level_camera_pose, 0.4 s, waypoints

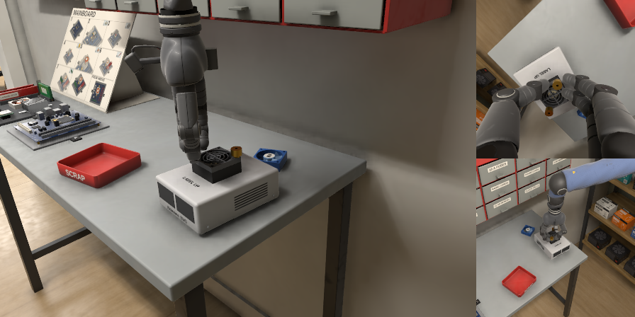R -87 265 617, 0 100 1, -8 -1 100, 23, tips 0 -23 177, 15 22 178, -15 23 179. Base. Camera 1140, -2 43 90, 100 5 0
R478566404500600501492499600023t500500500i500500500m500500500 B500500500

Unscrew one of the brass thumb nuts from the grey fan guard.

R478566404500600501527499596023
